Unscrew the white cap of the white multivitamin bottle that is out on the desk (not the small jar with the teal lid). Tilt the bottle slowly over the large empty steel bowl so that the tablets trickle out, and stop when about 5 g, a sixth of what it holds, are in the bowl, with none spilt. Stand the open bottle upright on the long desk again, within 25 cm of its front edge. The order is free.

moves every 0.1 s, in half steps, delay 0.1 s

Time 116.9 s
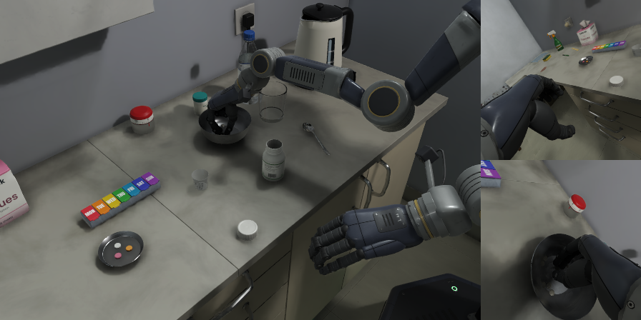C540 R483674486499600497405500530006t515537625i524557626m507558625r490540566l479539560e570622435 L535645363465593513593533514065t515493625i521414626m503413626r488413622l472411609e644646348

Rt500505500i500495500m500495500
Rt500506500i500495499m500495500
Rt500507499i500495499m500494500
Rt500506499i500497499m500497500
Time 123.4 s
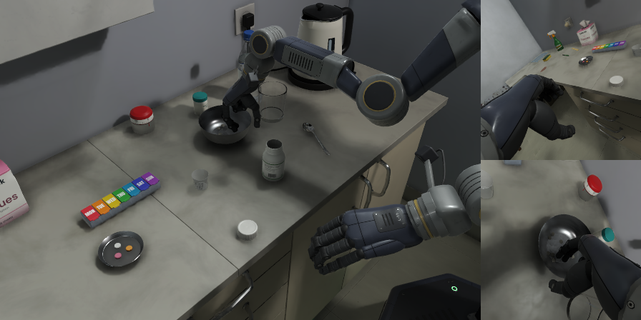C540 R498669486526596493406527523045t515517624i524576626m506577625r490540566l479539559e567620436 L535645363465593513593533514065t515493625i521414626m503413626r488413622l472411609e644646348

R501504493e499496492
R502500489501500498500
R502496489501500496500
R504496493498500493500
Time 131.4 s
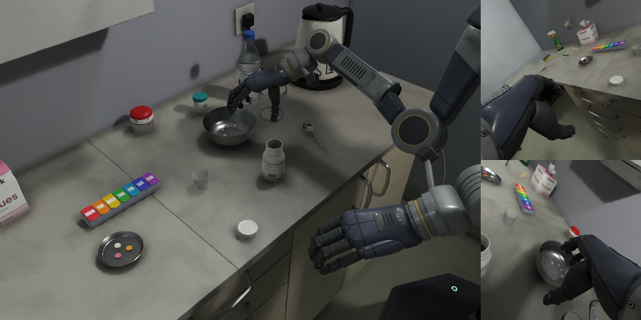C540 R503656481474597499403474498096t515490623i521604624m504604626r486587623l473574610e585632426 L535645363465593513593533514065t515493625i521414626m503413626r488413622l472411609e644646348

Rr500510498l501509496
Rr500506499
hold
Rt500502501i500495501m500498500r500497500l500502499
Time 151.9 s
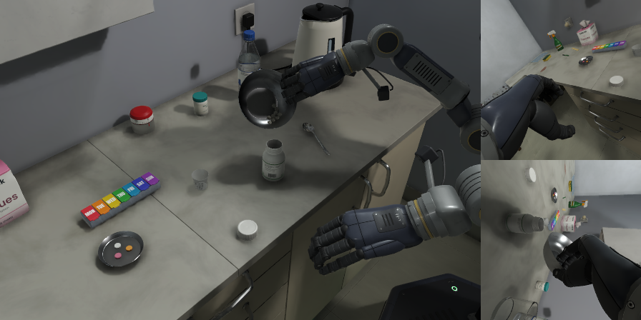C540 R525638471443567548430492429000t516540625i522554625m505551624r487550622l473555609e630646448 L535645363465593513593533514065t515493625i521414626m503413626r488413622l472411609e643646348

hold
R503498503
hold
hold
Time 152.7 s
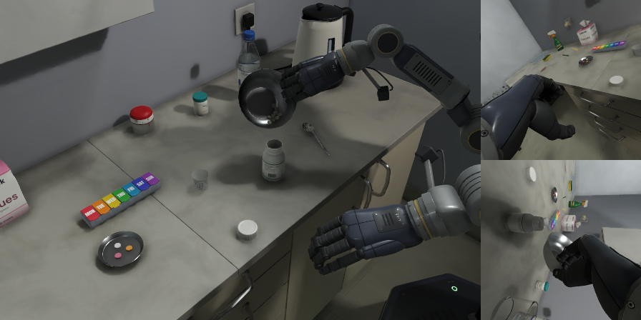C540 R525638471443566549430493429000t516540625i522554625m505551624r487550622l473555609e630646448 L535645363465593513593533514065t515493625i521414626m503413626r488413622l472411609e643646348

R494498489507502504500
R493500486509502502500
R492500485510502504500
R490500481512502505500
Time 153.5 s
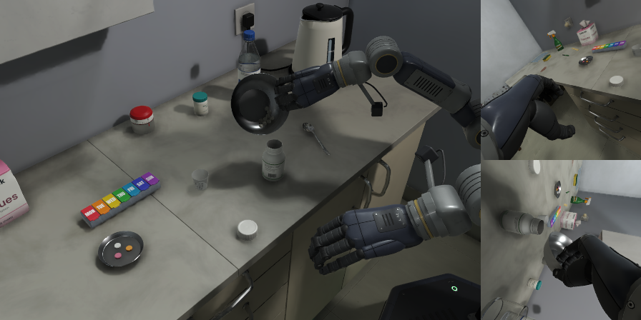C540 R520638466443556560427500431000t516539625i522554625m505551624r487550622l473554609e633646452 L535645363465593513593533514065t515493625i521414626m503413626r488413622l472411609e643646348

R499498486512504505500
R503498487512504505500
R505500488510504504500
R506500487511504502500
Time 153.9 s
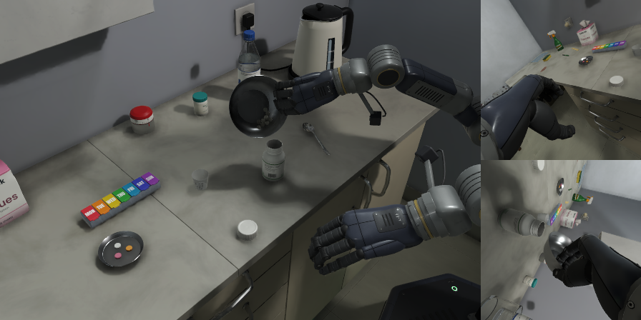C540 R520638463443550566425503433000t516539625i522554625m505551624r487550622l473555609e634645454 L535645363465593513593533514065t515493625i521414626m503413626r488413622l472411609e643646348

R508500488511504502500
R506500490510504504500
R506500490510504504500
R506500490510502504500
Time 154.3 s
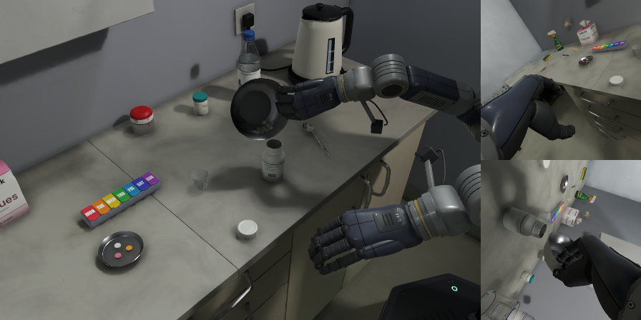C540 R521638461445543571423507436000t516539625i522554625m505551624r487550622l473555609e636645457 L535645363465593513593533514065t515493625i521414626m503413626r488413622l472411609e643646348

R505498491507502504500m500497499r502493496l501499500e499496513
R502498494504502501500
R503500497503502500500
hold
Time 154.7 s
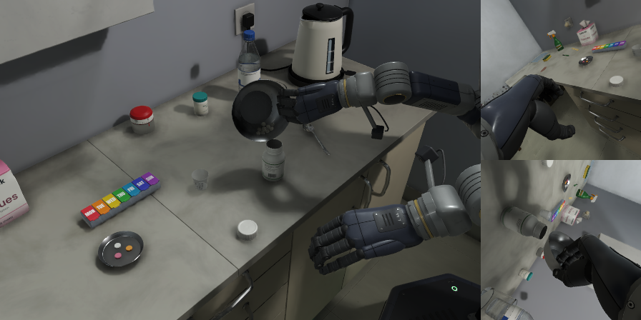C540 R521638459446539574422510438000t516539625i522554625m504551624r487550622l474555609e636644459 L535645363465593513593533514065t515493625i521414626m503413626r488413622l472411609e644646348

hold
hold
hold
hold
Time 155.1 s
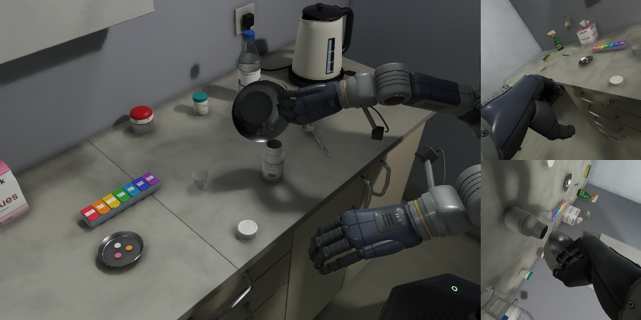C540 R521638459446538575422510438000t516539625i522554625m504551624r487550622l474555609e636644459 L535645363465593513593533514065t515493625i521414626m503413626r488413622l472411609e644646348

hold
Rt497520492m500497498l499500500
R501498498502500501500
hold
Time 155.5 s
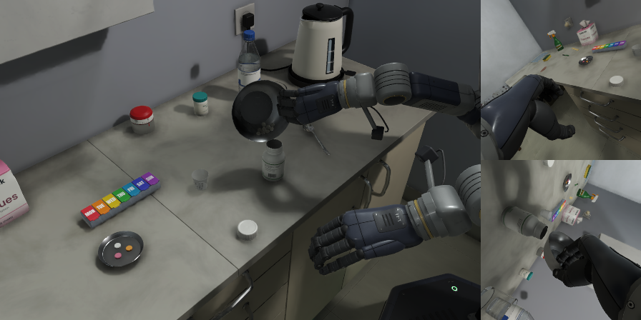C540 R521638459446538575422510438000t516539625i522554625m504551624r487550622l473555609e636644459 L535645363465593513593533514065t515493625i521414626m503413626r488413622l472411609e644646348

R503496497503500500500
R503496497505500497500
R500496497507500495500
R501496498510502495500
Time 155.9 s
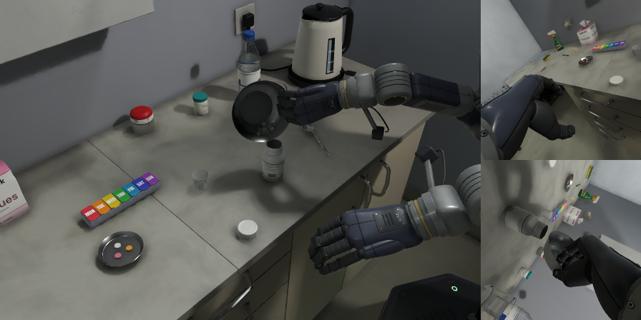C540 R521638459446537576422513439000t516539625i522554625m504551624r487550622l473555609e635645458 L535645363465593513593533514065t515493625i521414626m503413626r488413622l472411609e644646348

R500494497511502496500
R500494497510502495500
R500494497511500494500
R501494496511500494500
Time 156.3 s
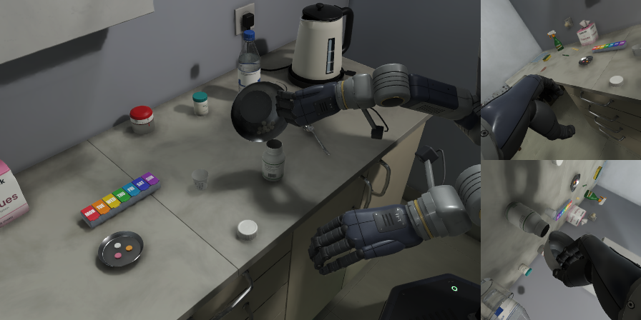C540 R521637459449533579422521441000t516539625i522554625m504551624r487550622l473555609e632645455 L535645363465593513593533514065t515493625i521414626m503413626r488413622l472411609e644646348

R501494496510500495500
R501494496508500494500
R501494496508500491500
R501492496508500491500
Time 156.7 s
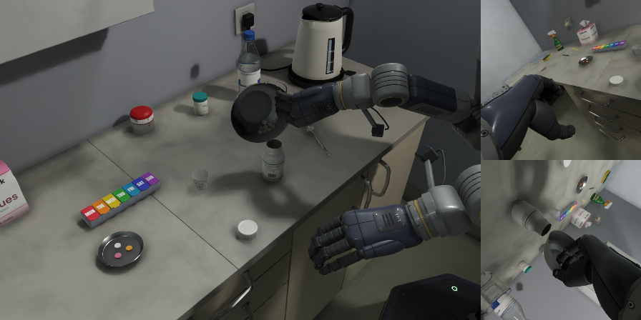C540 R521636458450530581424529442000t516539625i522554625m504551624r487550622l473555609e630646451 L535645363465593513593533514065t515493625i521414626m503413626r488413622l472411609e644646348

R501492496509500492500
R501492496509500492500
R501492496508500491500
R501494496508500491500
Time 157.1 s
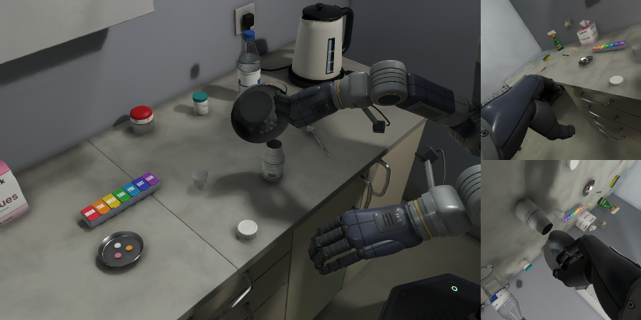C540 R521634457452528583426538445000t516539625i522554625m504551624r487550622l473555609e627646446 L535645362465593513593533514065t515493625i521414626m503413626r488413622l472411609e644646348

R501494496507500492500
R501494498505500494500
R501494498507500495500
hold
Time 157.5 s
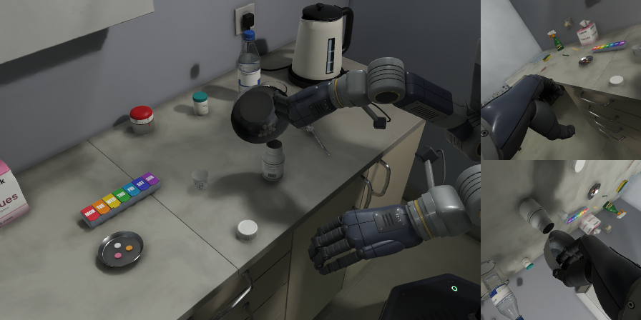C540 R520633457454527585428545447000t516539625i522554625m504551624r487550622l473555609e624646442 L535645362465593513593533514065t515493625i521414626m503413626r488413622l472411609e644646348

R501498498501500498500
R503498500
hold
hold
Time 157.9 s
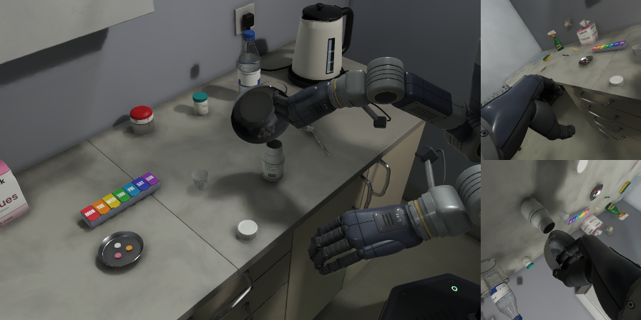C540 R520633456454526585429547447000t516539625i522554625m504551624r487550622l473555609e623646441 L535645362465593513593533514065t515493625i521414626m503413626r488413622l472411609e644646348

hold
hold
hold
R502498501498500499500
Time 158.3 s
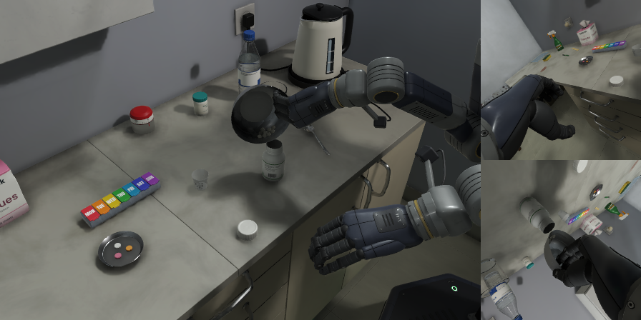C540 R520633456454526585429547447000t516539625i522554625m504551624r487550622l473555609e623646441 L535645362465593513593533514065t515493625i521414626m503413626r488413622l472411609e644646348

R502498504497500497500
R503496508493502496500
R502496513490502494500
R502496515487502491500
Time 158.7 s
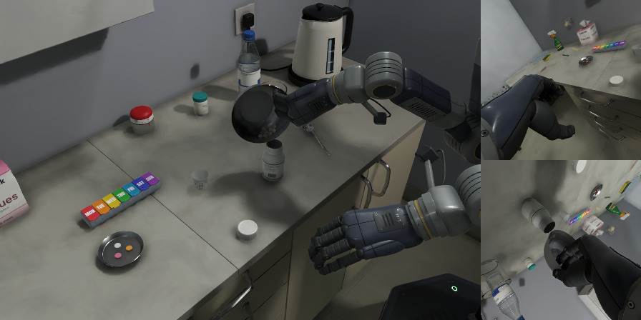C540 R521633458456531584430547446000t516539625i522554625m504551624r487550622l473555609e622646440 L535645362465593513593533514065t515493625i521414626m503413626r488413622l472411609e644646348

R502494515488502489500
R501492508493498486500
R498490506499496483500
R497488503503496481500
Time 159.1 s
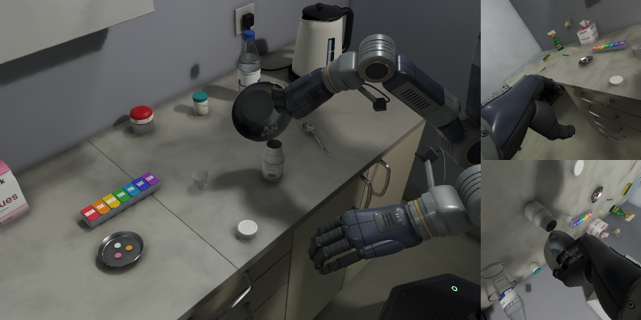C540 R520632460459540582435550443000t516539625i522554625m504551624r487550622l473555609e616645433 L535645362465593513593533514065t515493625i521414626m503413626r488413622l472411609e644646348

R497488503503494481500
R497488503503494481500
R497490503503494481500e458478466
R497490500503494481500
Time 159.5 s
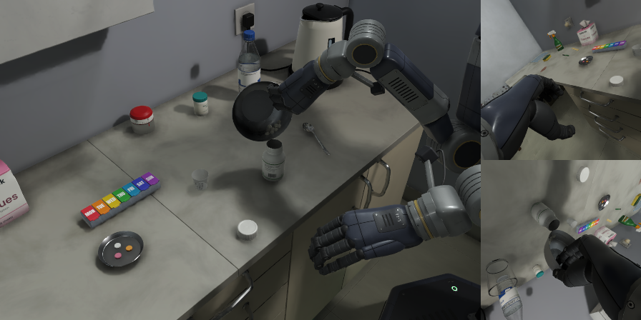C540 R519630461462544581445560441000t516539625i522554625m504551624r487550622l473555609e606641426 L535645362465593513593533514065t515493625i521414626m503413626r488413622l472411609e644646348

R496490499503496481500
R494490500503496481500
R496490502504494483500
R496492502503494484500
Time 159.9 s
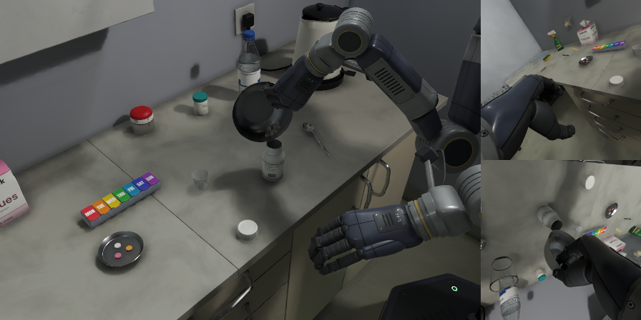C540 R518629461465548581457568441000t516539625i522554625m504551624r487550622l473555609e597636420 L535645362465593513593533514065t515493625i521414626m503413626r488413622l472411609e644646348

R496492502503496487500t498520492i498487494l500499500
R497494500502498491500
R500496500501498496500
R503498500500498497500
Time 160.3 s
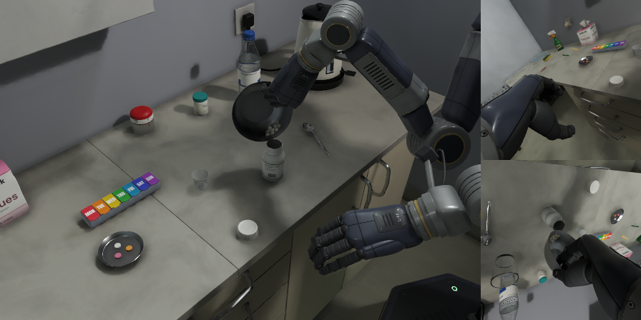C540 R517628461467549581465573441000t516539625i522554625m504551624r487550622l473554609e592633419 L535645362465593513593533514065t515493625i521414626m503413626r488413622l472411609e644646348

R503498500
hold
hold
hold
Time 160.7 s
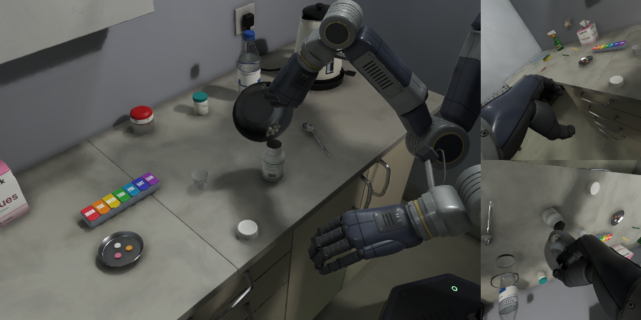C540 R517628461467550580466573441000t516539625i522554625m504551624r488550622l473554609e591633419 L535645362465593513593533514065t515493625i521414626m503413626r488413622l472411609e644646348

hold
hold
hold
R503498500500502503500
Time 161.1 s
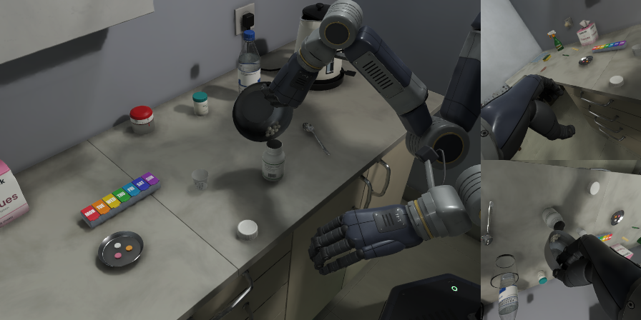C540 R517628461467550580466573441000t516539625i522554625m504551624r488550622l473554609e591633419 L535645362465593513593533514065t515493625i521414626m503413626r488413622l472411609e644646348

R506500500499502504500
R510502501498504509500
R513502501498506511500
R517502502497508516500
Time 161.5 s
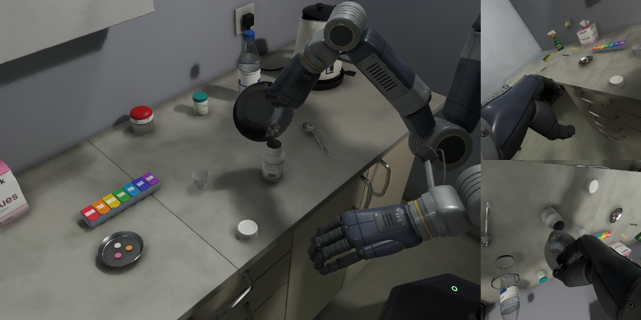C540 R518628461467549581461571441000t516539625i522554625m504551624r488550622l473554609e593634419 L535645362465593513593533514065t515493625i521414626m503413626r488413622l472411609e644646348

R518504500496508517500
R518506500496508517500
R518506500497508519500
R520506501496508520500
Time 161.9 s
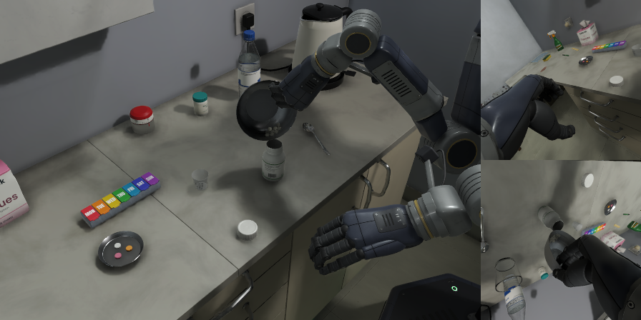C540 R522629461466547581449564442000t516539625i522554625m504551624r488550622l473554609e600638422 L535645362465593513593533514065t515493625i521414626m503413626r488413622l472411609e644646348

R520508501496508520500
R518508500496506520500
R518508500497506519500
R518508500497506519500
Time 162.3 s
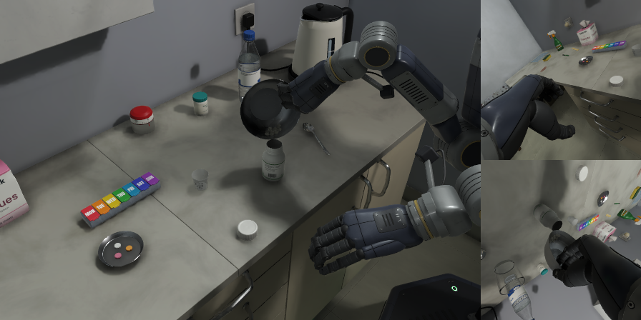C540 R525631462463544582438553443000t516539625i522554625m504551624r488550622l473554609e611643429 L535645362465593513593533514065t515493625i521414626m503413626r488413622l472411609e644646348

R518508500496506520500
R517508499499506520500
R517508496501506520500
R515510495501506520500
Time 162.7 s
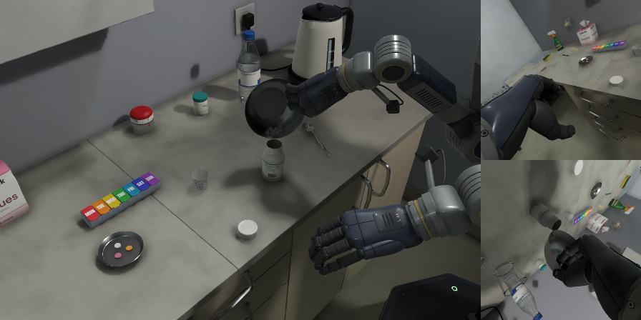C540 R529633461461540583428543446000t516539625i522554625m504551624r488550622l473554609e623646441 L535645362465593513593533514065t515493625i521414626m503413626r488413622l472411609e644646348

R514510493501506520500
R514508493501506520500
R514508493504506520500
R512508492508504518500
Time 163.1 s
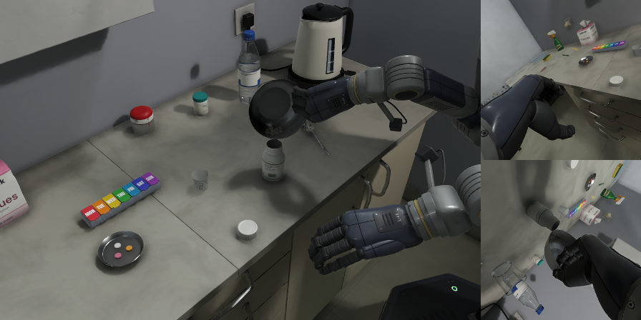C540 R531635460460533585420532449000t516539625i522554625m504551624r488550622l473554609e631646455 L535645363465593513593533514065t515493625i521414626m503413626r488413622l472411609e644646348

R512506489511504518500
R511506488512504516500
R509506489514504515500
R508506491512504513500
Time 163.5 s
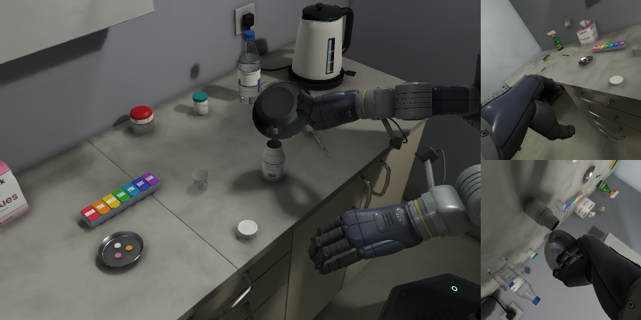C540 R533636458459521589415526454000t516539625i522554625m504551624r487550622l473554609e635644464 L535645363465593513593533514065t515493625i521414626m503413626r488413622l472411609e644646348

R507504492509502511500
R507502495506502508500
R505502497505502507500
hold
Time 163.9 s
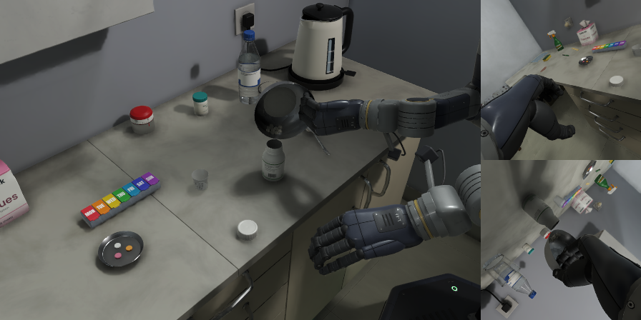C540 R534637457459512591412523458000t516539625i522554625m504551624r487550622l473554609e636643467 L535645363465593513593533514065t515493625i521414626m503413626r488413622l472411609e644646348

hold
hold
hold
hold
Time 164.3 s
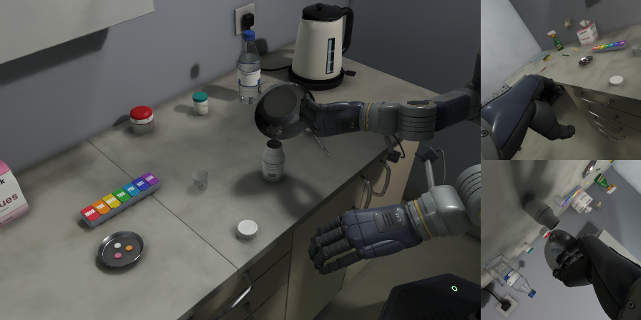C540 R534637457459511591412522458000t516539625i522554625m504551624r487550622l473554609e636643468 L535645363465593513593533514065t515493625i521414626m503413626r488413622l472411609e644646348

Re495498506
hold
R501500498502500504500
R501502498
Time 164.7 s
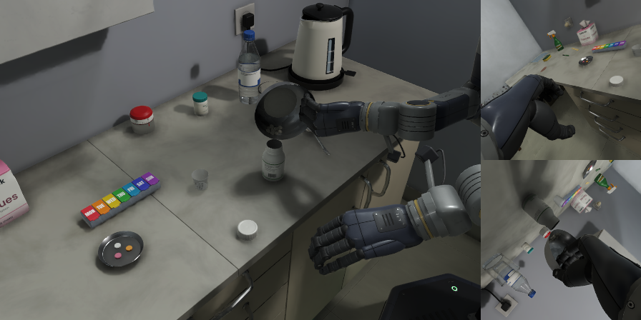C540 R534637457459511591412522458000t516539625i522554625m504551624r487550622l473554609e635642468 L535645363465593513593533514065t515493625i521414626m503413626r488413622l472411609e644646348

R501502498502500507500
R501502498503502508500
R503504497503502508500
R503504497502500507500
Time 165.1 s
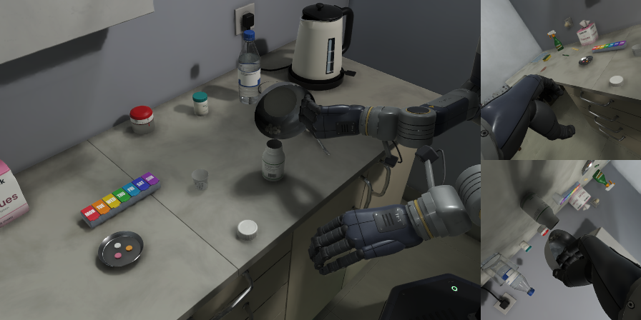C540 R534638456460507591411518459000t516539625i522554625m504551624r487550622l473554609e635642469 L535645363465593513593533514065t515493625i521414626m503413626r488413622l472411609e644646348

R501504498503500505500
R501502498503502505500
R503502497503502508500
R501502496503500508500
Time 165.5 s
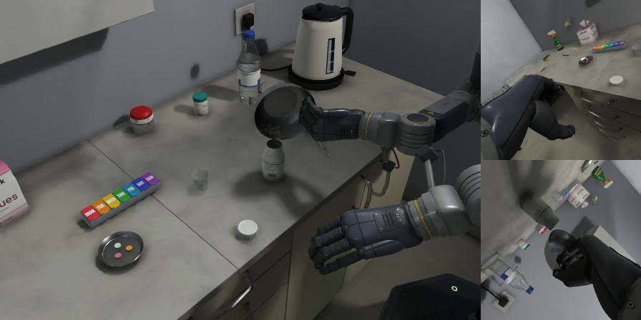C540 R534639456460503592409515460000t516539625i522554625m504551624r487550622l473554609e635642470 L535645363465593513593533514065t515493625i521414626m503413626r488413622l472411609e644646348

R501504498502500507500
R501504498502502504500
R503500500502502504500
hold
